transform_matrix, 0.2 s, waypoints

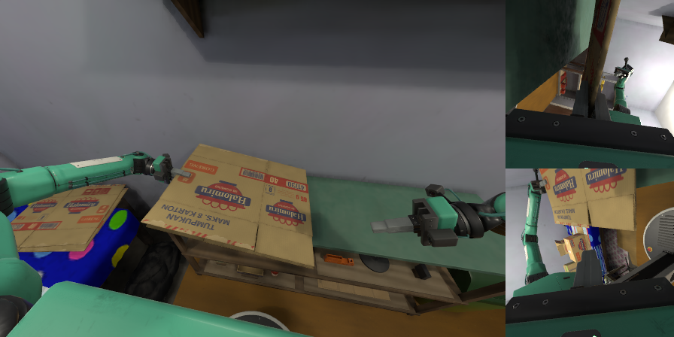R 381 -242 1081, 0 87 -50, -1 -50 -87, 0. L 565 353 970, -1 -98 -18, 0 -18 98, 6. Base. Camera 136 14 1451, 73 12 -68, 17 -99 0
right matrix: 1.000 -0.014 0.005 0.381 -0.011 -0.498 0.867 -0.242 -0.010 -0.867 -0.498 1.081; gripper: 0.000
left matrix: 1.000 -0.002 -0.010 0.565 -0.010 -0.178 -0.984 0.353 0.000 0.984 -0.178 0.970; gripper: 0.006
base: 0.000 0.000 0.000

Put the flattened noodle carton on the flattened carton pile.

right matrix: 1.000 -0.014 0.005 0.381 -0.011 -0.499 0.867 -0.243 -0.010 -0.866 -0.499 1.081
left matrix: 1.000 0.001 -0.010 0.510 -0.010 -0.161 -0.987 0.408 -0.002 0.987 -0.161 1.027; gripper: 0.000
base: 0.000 0.001 0.000
